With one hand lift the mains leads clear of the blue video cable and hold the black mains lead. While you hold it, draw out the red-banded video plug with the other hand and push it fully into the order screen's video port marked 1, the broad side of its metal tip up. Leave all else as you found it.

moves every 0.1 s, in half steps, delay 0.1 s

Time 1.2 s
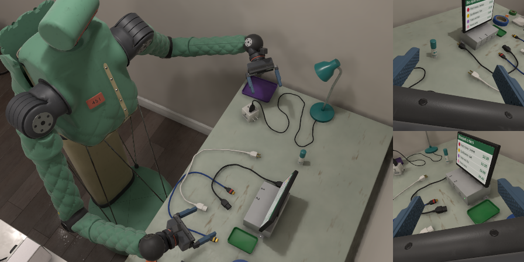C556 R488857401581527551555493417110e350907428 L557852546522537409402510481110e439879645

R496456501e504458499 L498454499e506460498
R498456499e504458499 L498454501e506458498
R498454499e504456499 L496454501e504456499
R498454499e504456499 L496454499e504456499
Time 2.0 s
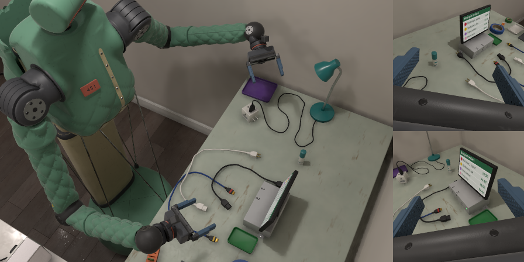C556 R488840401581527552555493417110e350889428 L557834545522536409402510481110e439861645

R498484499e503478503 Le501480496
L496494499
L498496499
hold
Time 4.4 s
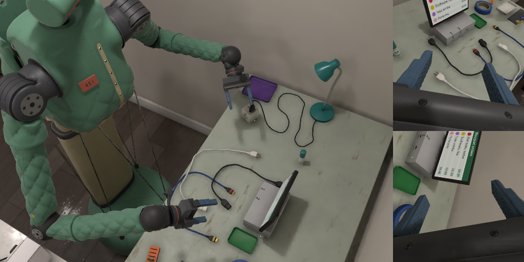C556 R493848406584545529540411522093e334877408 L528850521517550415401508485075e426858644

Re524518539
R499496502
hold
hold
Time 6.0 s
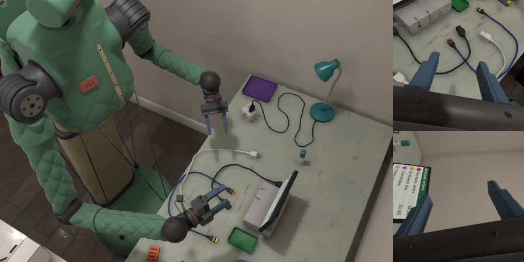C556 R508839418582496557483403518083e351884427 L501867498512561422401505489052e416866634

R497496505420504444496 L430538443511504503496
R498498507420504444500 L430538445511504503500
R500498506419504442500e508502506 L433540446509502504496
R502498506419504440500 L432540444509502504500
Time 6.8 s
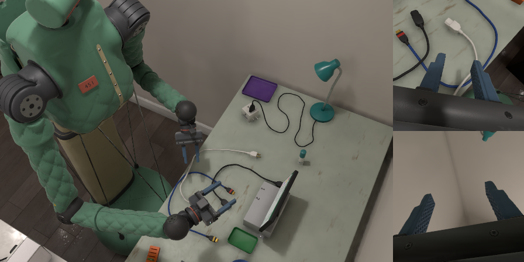C556 R509839420582496557444509582076e352884428 L473885475506572431400502494035e400875615

R499498504419504442496 L441550446509502504500
R500498506419504442500 L455556452507502502500
R502498506422504443500 L470560459504502501497
R502496506430504449500 L483558468e495508474
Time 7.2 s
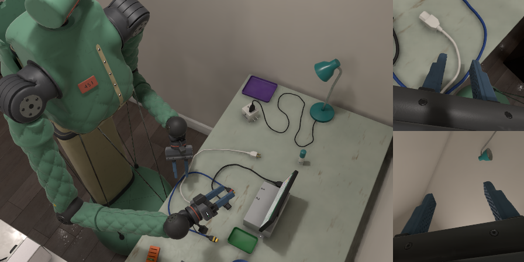C556 R509839421582496557463572559072e352884428 L462896464504576435400501495032e393878605

R502496506437504455500 L491556476e503508481
R500498506456502469500 L496542485e504506486
R499498504469502480497 L500528492e503504489
R499496502484500488497 L499512496e504502493
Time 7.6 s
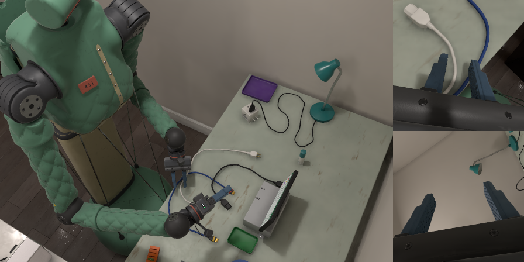C556 R510839421582496557487596525072e352884427 L460907459504577436400501495032e392879601

R499498502495500495497
R499498502
hold
L501498502
hold
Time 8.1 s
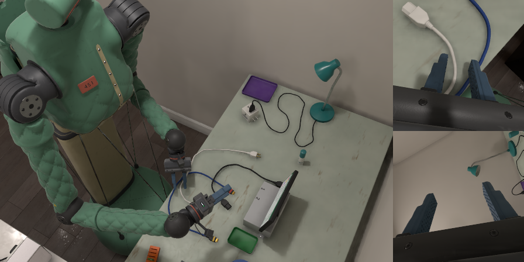C556 R510839421582496557491597520069e352884427 L460908459504577436400501495032e392879601

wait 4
R497494503 L499496502
hold
L499496502
R499498502
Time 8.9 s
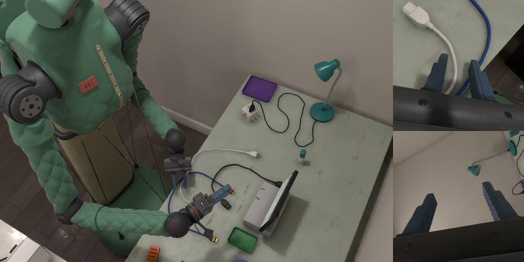C556 R509838422582496557491597520069e352884427 L460908459504577436400501495032e392879601

hold
L498500501501500502496
L499512496
L499526490500500500493
L499532488500500500500
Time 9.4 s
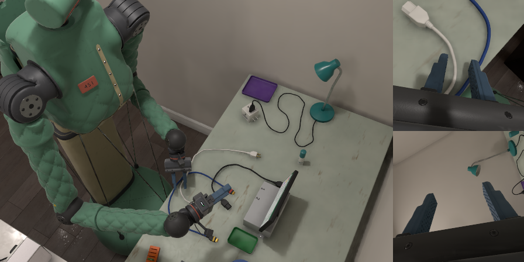C556 R509838422582496557491597520069e352884427 L460909459503577436400500495028e392879600

L500532492500500500497
L499528496
L500522500e508502500
hold
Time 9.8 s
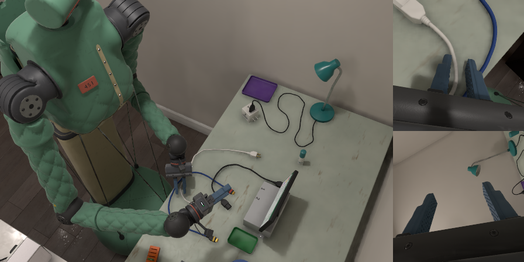C556 R509838422582496557491597520069e352884427 L460916457503577436400500495022e392879599

L499502502
hold
L498498501500500500478
hold
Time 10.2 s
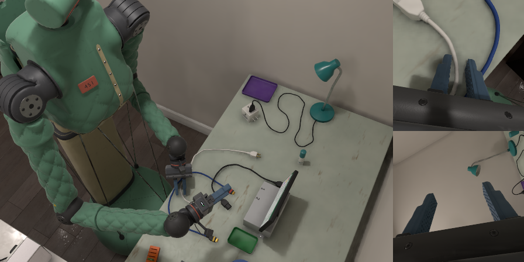C556 R509838422582496557491597520069e352884427 L460917457503577436400500495022e392879599

hold
hold
hold
hold
L501476504
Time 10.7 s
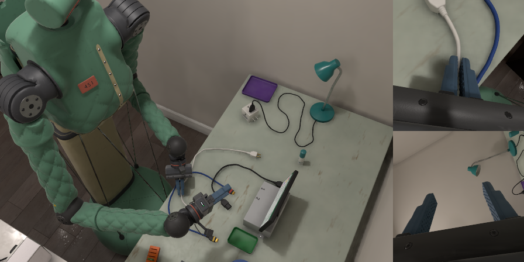C556 R509838422582496557491597520069e352884427 L460917456503577436400500495005e392879599

L502450506500502500500
L503422510e518504499
L505408511500504500500
L512400521498506501500
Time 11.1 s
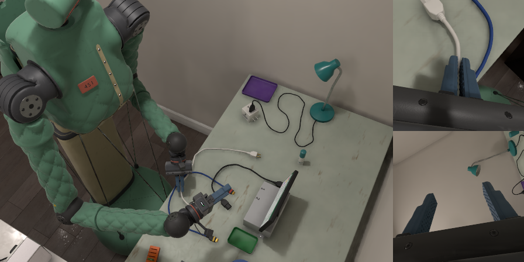C556 R509838422582496557491597520069e352884427 L461909457502577436400500496005e393880599

L519406532498508501500e547506512
L528428548500520500500e583502537
L536452562502532499500e614494559
L545472577502538499500e629480580
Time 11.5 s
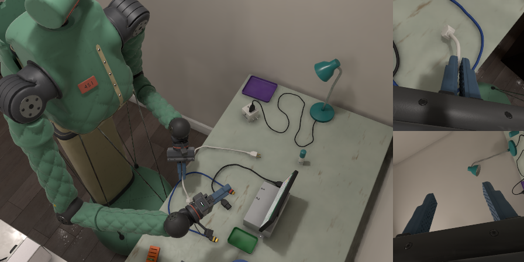C556 R509838421582496557491597521069e352884427 L464891463498577436400500503005e403880603

L551484585500540500500e625468589
L553488591498540501500
L550492590499540502500
L550498588500540500500
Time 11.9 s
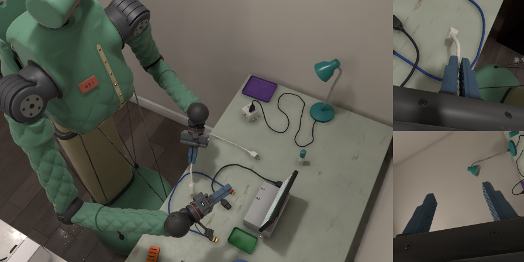C556 R510838422582496557490597520069e352884427 L474887478483577439404500527005e427874621

L549502584500540500500
L549506584502540499500
L548510582502538499500
L546516581500540500500
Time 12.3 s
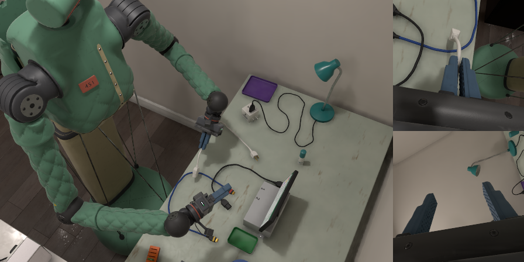C556 R510838422582496557490597520069e352884427 L486887498464577447417500556005e446862636

L540522574499538502500
L534536561499530502500e539472520
L526550547500518500500
L515566531500510500500
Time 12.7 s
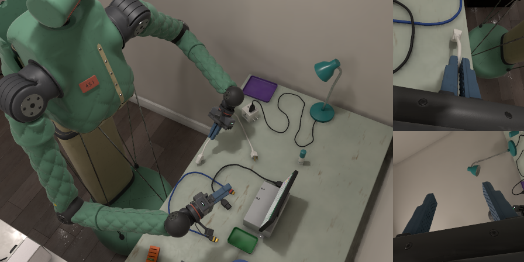C556 R510838422582496557490597520069e352884427 L495892513451576457434500575005e457852644

L509574518
L505578511500504500500
L503576510
L502558508
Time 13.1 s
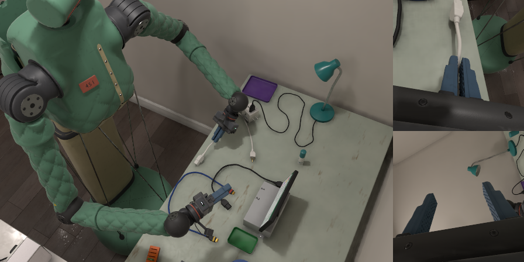C556 R510838422582496557490597520069e352884427 L498908517449576460438500579005e457853644

L501538504
L499518502
hold
hold
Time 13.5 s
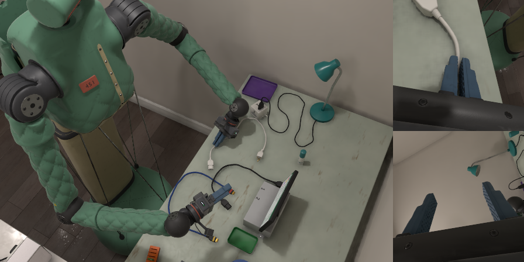C556 R510838422582496557490597520069e352884427 L499917519449576460438500579005e456855642

hold
hold
hold
L498496499
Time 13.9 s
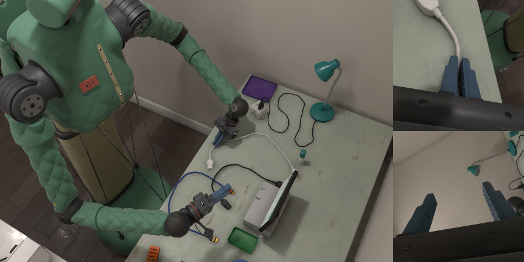C556 R510838422582496557490597520069e352884427 L499917519449576460438500579005e455855642

hold
hold
hold
L498498499499502498521
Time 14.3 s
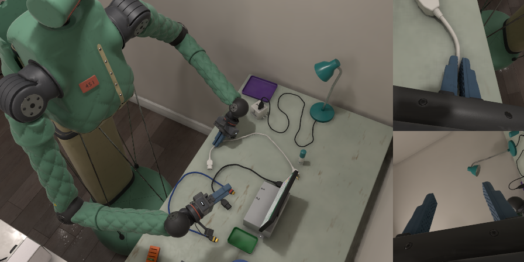C556 R510838422582496557490597520069e352884427 L499917518449576460438500579005e455855642

hold
L498496499500500500500
L498496501
R498498501496502501500 L498486499
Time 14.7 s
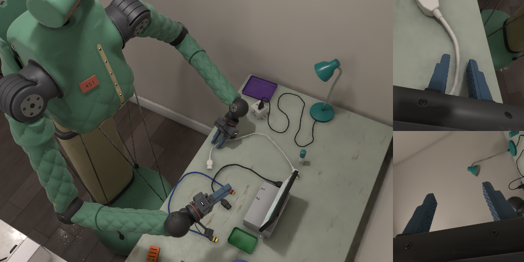C556 R510838422582496557490597520069e352884427 L499917518449576460439500579026e456855642

R501502502490504501500 L497468497
R501508504482508503500 L496446485e509500495
R504514505474512505500 L494430471502496499500
R505516505469514507500e499496488 L492434458503486497500
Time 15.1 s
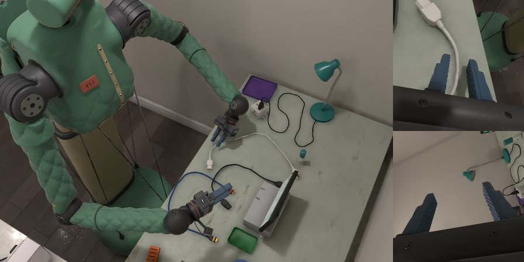C556 R511840422584503553489599512069e351884426 L499910516449576460439500579026e456854643

R506516507467514507500e503498489 L494454456503474497500
R506518507467514509497e506498490 L493474454503468497503
R504518505465512510500e507496490 L494486450503464497500
R504518505464512512500 L494490443503462495500
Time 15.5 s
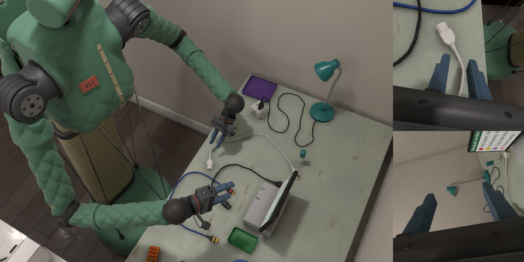C556 R512844424589520542483598490069e350883424 L498902507459579454425499566026e454857640

R505516505466510512500 L494492441501462498500
R505516505466510512500 L494494441501464498500
R505516505466508512500e522500498 L494494441499464498500
R504516505466506514500e525500501 L494494443499464498500
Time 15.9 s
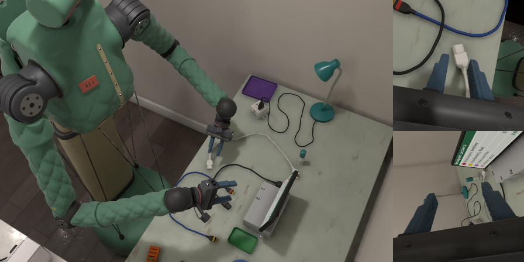C556 R514848425589536529473591467066e352882422 L497901495473580446410500544029e445865632

R504518505466506514500 L492494444498462499500
R502516506467506516497 L494494443496462499503
R502516506465506516500 L494498443496462499500
R502514506466504518500e535492490 L494500441496464499500
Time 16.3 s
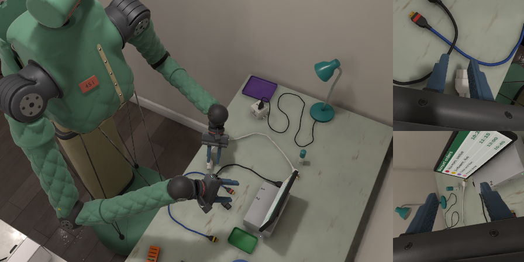C556 R515852426585551515462577449063e356882422 L496900483489579439402501519032e433873621

R502516506468504517500e537492492 L494506441494468500500
R504514505468502519500e538490487 L494516441496478499500
R503516503468502519500e539488483 L493528440498490501500
R501514504470502519497e537488483 L493530446
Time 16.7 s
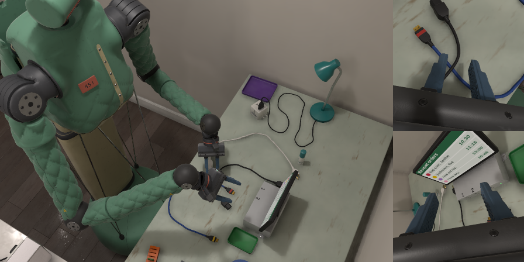C556 R516856427577564499452557433063e362880419 L495903471501577436400500499032e420880607

R499512504474500518500e535490484 L495524462
R499508504481500514500 L496514478
R499504502486500510500
R497502503491500507500
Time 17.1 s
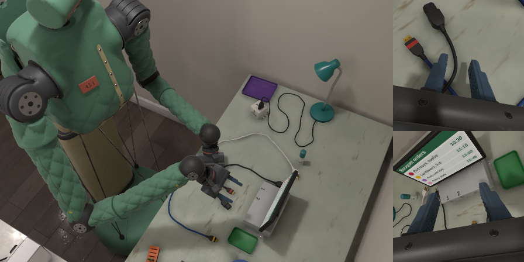C556 R517859427569571488446540426060e368878416 L494908464500577436400500499032e419883600

L496496501
hold
hold
hold
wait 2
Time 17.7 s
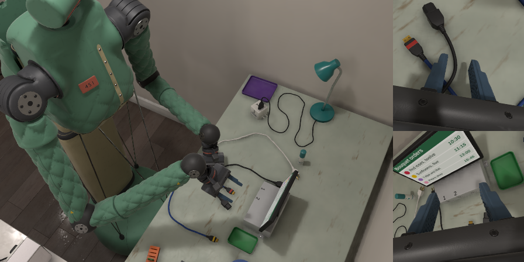C556 R517859428568572486445536425060e370878415 L494908464501577436400500499032e419883600

R498498499
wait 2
R496496499
hold
L498500499500500500496
L500512492
L500526485500498500493
L499532484
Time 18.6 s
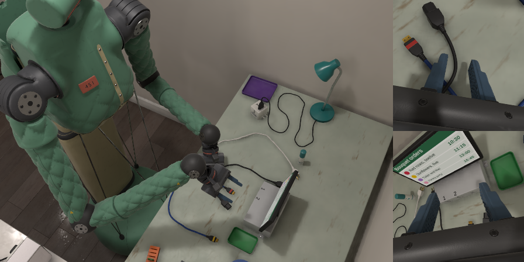C556 R517859427568572486445536425060e370878415 L494909464500577436400500499032e419883599

L498532486500498500497
L498526492
L497522497
L498512501
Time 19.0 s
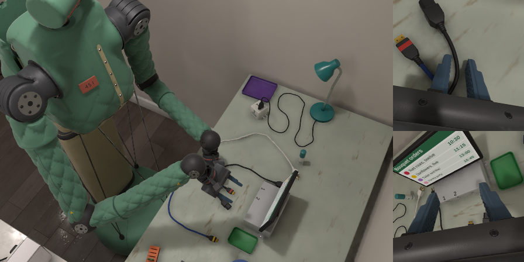C556 R517859427568572486445537425060e370878415 L495916461501577436400500498022e418884596

hold
L498498501
L498498501499500498478
hold
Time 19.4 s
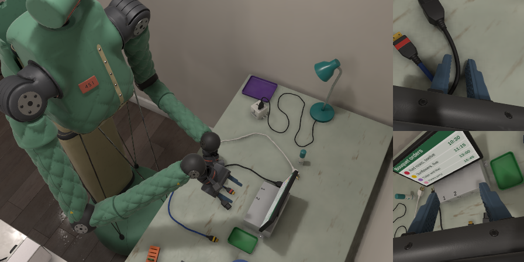C556 R517859427568572486445537425060e370878415 L495917461501577436400500498022e418884596

hold
hold
hold
hold
